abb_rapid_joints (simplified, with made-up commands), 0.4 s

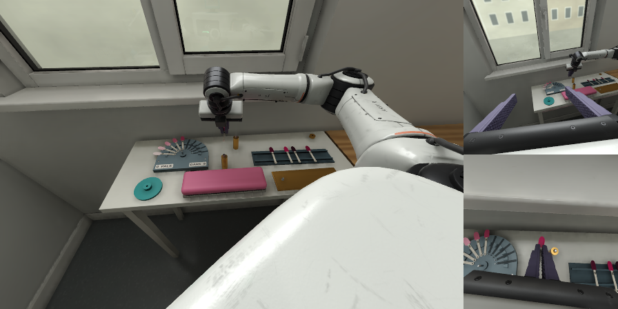R joints 87 56 -85 108 -122 95 92, 539 -351 106, 38 -34 -86, -67 -75 0, 6. L joints 25 52 48 144 -71 94 17, 327 237 367, 70 -64 -33, -67 -74 2, 128. Torso joints 277. Base. Head -40 45. Camera 133 -52 468, 55 -45 -71, -64 -77 0
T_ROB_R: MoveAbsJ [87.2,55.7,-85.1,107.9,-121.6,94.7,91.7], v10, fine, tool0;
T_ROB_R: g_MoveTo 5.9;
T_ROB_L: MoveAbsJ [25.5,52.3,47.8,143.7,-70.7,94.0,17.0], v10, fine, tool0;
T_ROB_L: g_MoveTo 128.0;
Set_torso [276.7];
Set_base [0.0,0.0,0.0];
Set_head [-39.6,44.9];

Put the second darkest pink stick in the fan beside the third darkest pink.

T_ROB_R: MoveAbsJ [87.3,37.0,-85.1,88.9,-123.4,95.2,92.4], v300, fine, tool0;
T_ROB_R: g_MoveTo 0.0;
T_ROB_L: MoveAbsJ [25.4,52.2,47.8,143.7,-70.7,94.0,16.9], v10, fine, tool0;
Set_base [-0.1,0.1,0.0];
Set_head [-39.5,44.8];
